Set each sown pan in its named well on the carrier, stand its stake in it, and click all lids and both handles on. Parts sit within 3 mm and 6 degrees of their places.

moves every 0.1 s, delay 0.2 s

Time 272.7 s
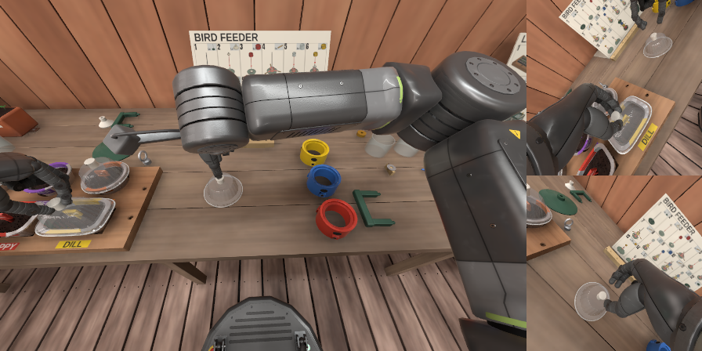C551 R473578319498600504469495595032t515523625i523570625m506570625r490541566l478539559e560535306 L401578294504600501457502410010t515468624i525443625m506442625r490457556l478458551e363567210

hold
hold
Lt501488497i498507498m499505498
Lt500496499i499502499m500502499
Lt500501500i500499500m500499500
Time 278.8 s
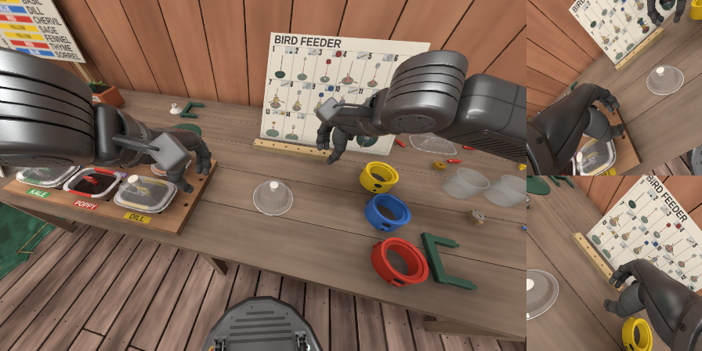C551 R541579331498600503488497599032t515523625i523570625m506570625r490541566l478539559e618546277 L468574307501600500470500405032t515476625i524430626m506430625r490460566l479461560e382522266

R561499510499505500500 L558507510500496500500
R561499510500505500500 L555508509500497500500
R561499510500505499500 L544509507500497500500e550496521
R560498510500505499500 L531509505
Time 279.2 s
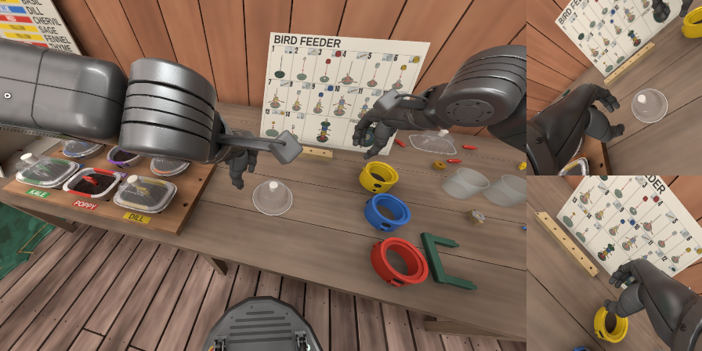C551 R564579335499600502494498600032t515523625i523570625m506570625r490541566l478539559e627550262 L491577311500600500475500403032t515476625i524430626m506430625r490460566l479461560e406514282

R559498510500504499500 L515506502
R559498510500505500500
R560499512500505500500
R560498514500505499500e503498493
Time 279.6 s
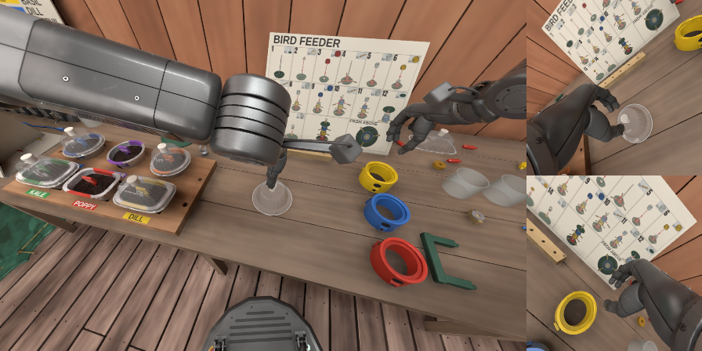C551 R588579339499600501501499600032t515523625i523570625m506570625r490541566l478539559e631552251 L505580313499600500478499403032t515476625i524430626m506430625r490460566l479461560e421513289

R559499518499505499500
R557498522500505499500
R553500528500504500500
R550499532500504499500
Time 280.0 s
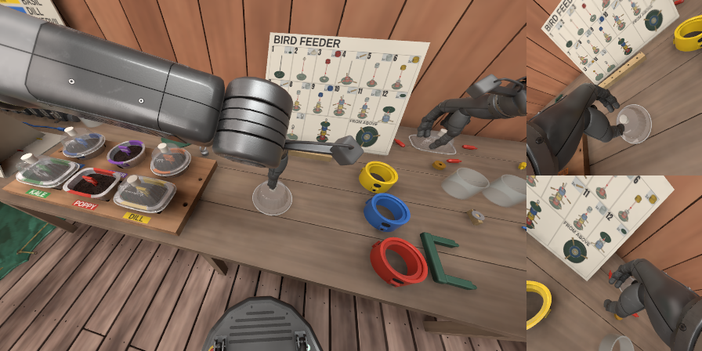C551 R612579345499600501507499600032t515523625i523570625m506570625r490541566l478539559e632552248 L505581313500600500477500403032t515476625i524430626m506430625r490460566l479461560e422513289

R547499536500504499500
R543500536500504499500
R533504530500503499500
R523506522501502499500
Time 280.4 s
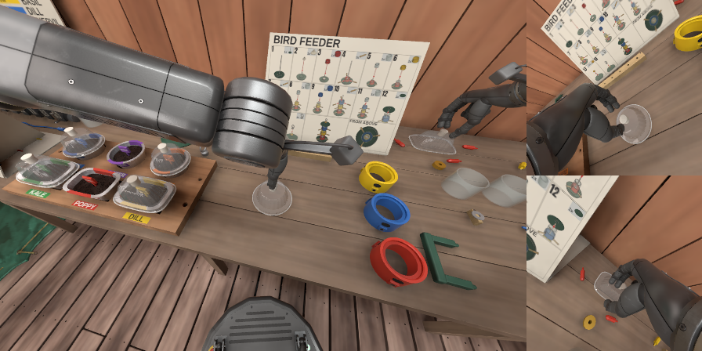C551 R632579357499600500513500599032t515523625i523570625m506570625r490541566l478539559e629551258 L505581313500600500477500403032t515476625i524430626m506430625r490460566l479461560e421513289

R511504512
R503501504501501499500
hold
hold
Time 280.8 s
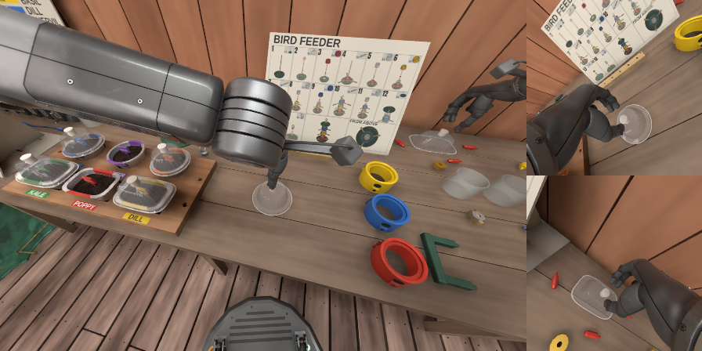C551 R643581366499600500515500599032t515523625i523570625m506570625r490541566l478539559e623551268 L505581313500600500477500403032t515476625i524430626m506430625r490460566l479461560e421513289

hold
hold
hold
R498498499 L498499499
R497497499 L497499499
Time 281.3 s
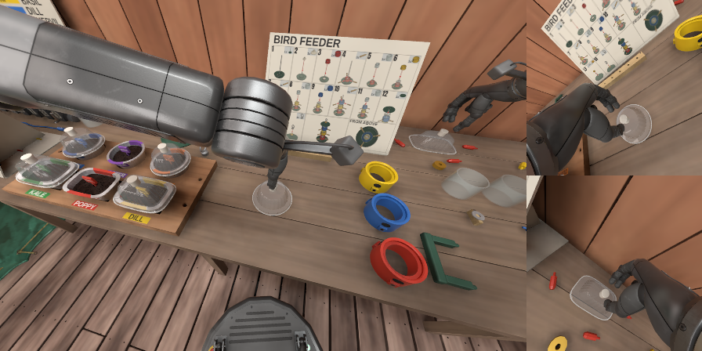C551 R643581366500600500516500599032t515523625i523570625m506570625r490541566l478539559e623551269 L505581313500600500477500403032t515476625i524430626m506430625r490460566l479461560e421513289

R497497499
hold
hold
R499506500500503500500 L499510500
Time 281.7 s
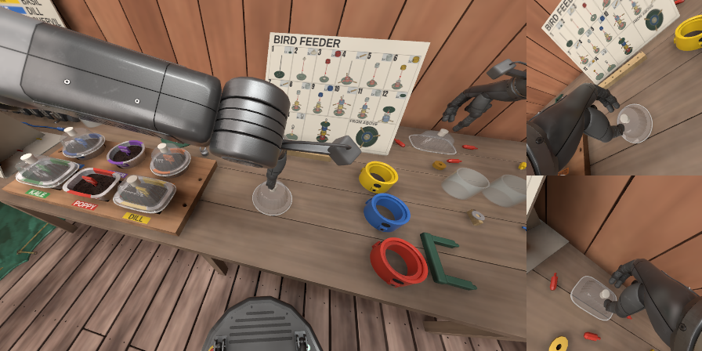C551 R643581367500600500516500599032t515523625i523570625m506570625r490541566l478539559e623551269 L504581313500600500477500403032t515476625i524430626m506430625r490460566l479461560e421513289

R499515501500506500500t500502500i500498500m501498501e501502498 L499520500t500498500i500503500m500502500
R499523500500506500500t501507499m500498500 L499526499t501493498i500503499m500502499
R499522500t500502500 L500522499t500498500i500502500m500502500
R499515498m500499500 L499514499
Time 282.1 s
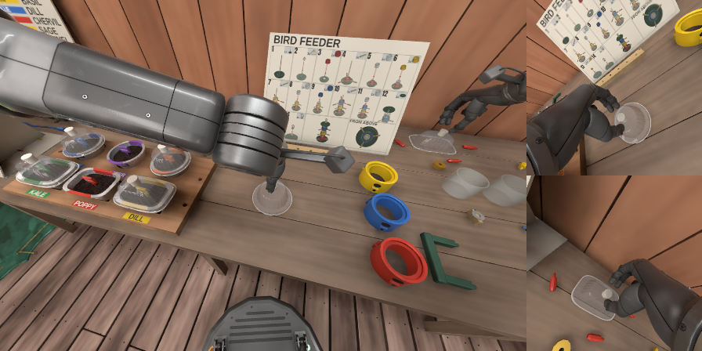C551 R643586367500600500522500598028t515525625i523569625m506569625r490541566l478539559e624551268 L504587313500600500477500403028t515474624i524432625m506431625r490460566l479461560e422516291

Rt500498500
R499500498 Lt500501500
Rt500504500i500497500m500497500 Lt500498500i500503500m500503500
Rt500506500i500495500m500495500 Lt500495500i500505500m500505500
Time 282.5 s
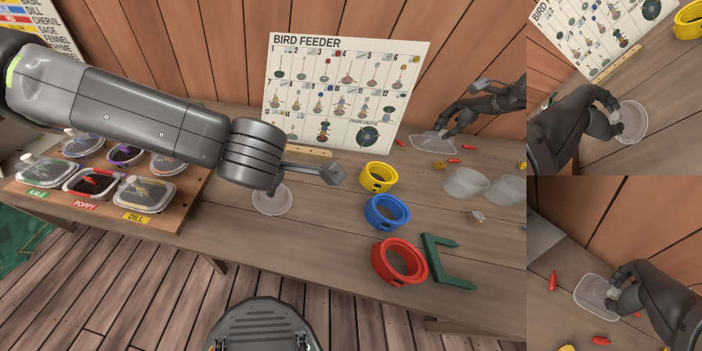C551 R643590367500600500522500597027t515526625i523568625m506568625r490541566l478539559e624553267 L504590313500600500477500403026t515473624i523432626m506432625r490460566l479461560e422518292

Ri500495500m500495500 Li500506500m500505500
Rt500505500i500495500m500495500 Lt500495500i500506500m500505500
Rt500505500i500495500m500495500 Lt500495500i500506500m500505500
Rt500505500i500495500m500500499 Lt500495500i500504500m500505500
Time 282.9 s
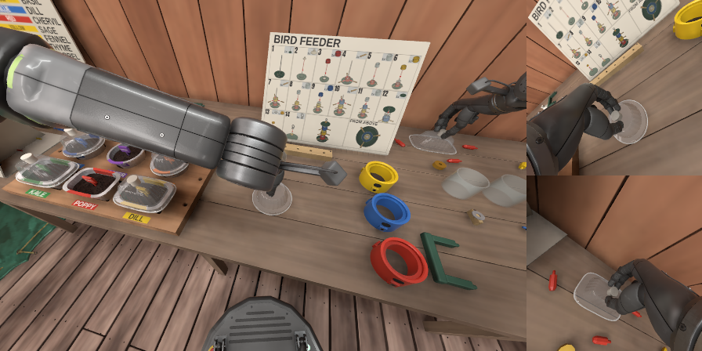C551 R643590367500600500522500598018t515531625i523563626m506563626r490541566l478539559e624553267 L504591313500600500477500403018t515470625i524437626m506437625r490460566l479461560e422518292

Ri500494500 Lt500499500m500501500
Rt500501499i500494499 Lt501491497i499505498m500503498r500500499l500500499
Rt500507498i500497499m500495499 Lt501483494i498509497m499507496r500500497l500500497
Rt501515495i499495497m500491498r500500498l500501498 Lt502478491i498511495m499510495l501500497
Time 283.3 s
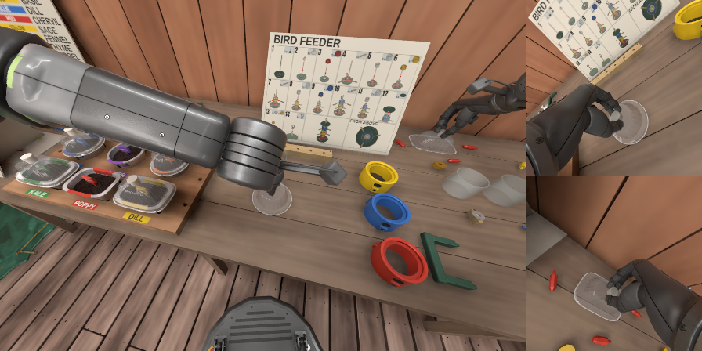C551 R643590367500600500522500598013t515533625i524559626m506563625r490541566l478539559e624553267 L504590314500600500477500403013t515468625i524440626m506440626r490460566l479461560e422518292

Rt502523491i498491496m499489496r500500497l501500497 Lt502479492i498511496r500500497
Rt502524491l501501497 Lt502479492i498512496r500500497l501499497
Rt502522492r500500497l501501498 Lm500509496
Ri498491496m500489495r500500497l501501498 Lr500500497l500500498
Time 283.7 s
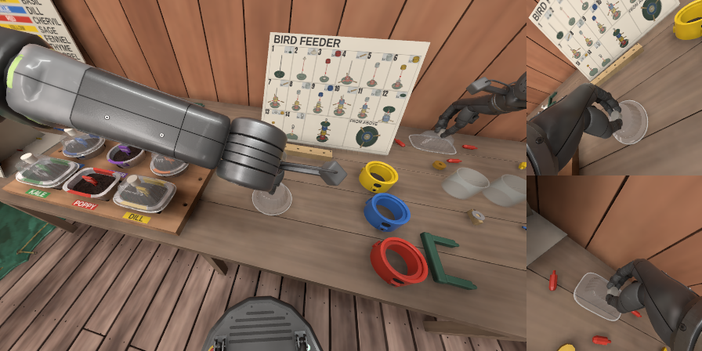C551 R643590367500600500522500598009t515535624i524557625m506561625r490541564l479539557e624553267 L505590314500600500477500403010t515466624i524441625m506441625r490460562l479461557e422518292

Rl500500498 L499500499500500500500i498511496r500499497l500500498
Rr500500497l500500498
hold
Ri498491497r500501497l500501498 Lr500499498l500499498
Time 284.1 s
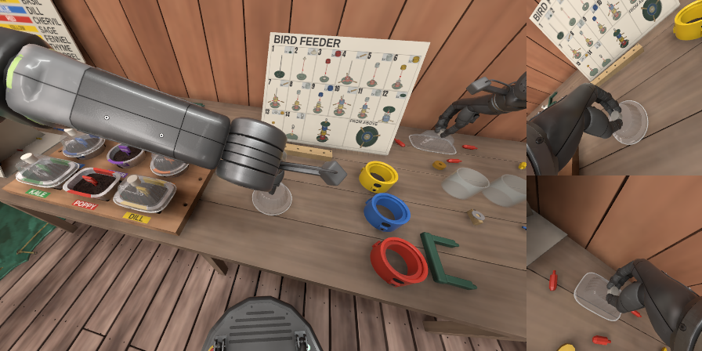C551 R643590367499600500522500598009t515536624i524557625m506561625r490541561l479540554e624553267 L505590314500600500477500403010t515466624i523441625m506441625r490459559l479460553e422518292

R500493499 L499494499
R500481499 L499484499e500490494
R499463499r500501498l500501499 L499469499r499499499l500499499e499483489
R498449496 L499456498
R499448486 L499450498
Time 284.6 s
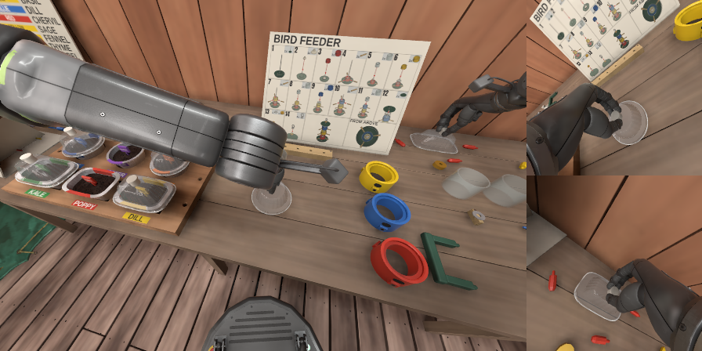C551 R643586367499600500522500598009t515536624i524557625m506561625r490541557l478541552e624551267 L504587313500600500478500403010t515466624i523441625m506441625r490458557l478459551e421515289

R500458471 L499450499
R502474462 L500457499
R502486463 L500465499e500487490
R500495474 L499477499
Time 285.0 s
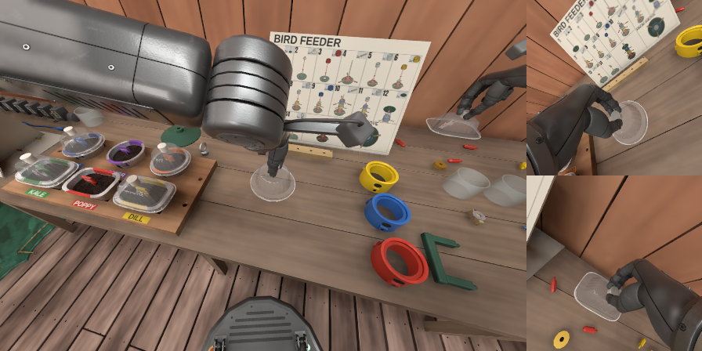C551 R643569360500600500522500598009t515536624i524557625m506561625r490542556l478542551e627547262 L505569313500600500477500403010t515466624i523441625m506441625r490458556l478458551e420509285

hold
R498499497
hold
hold
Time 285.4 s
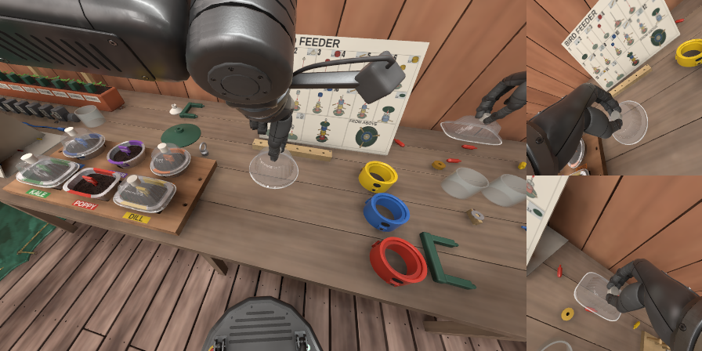C551 R643568352500600501522500597009t515536624i524557625m506561625r490542556l478542551e629548257 L504562314500600500477500403010t515466624i523441625m506441625r490458556l478458551e419506283

hold
hold
R500498498 L500499498
R500498498
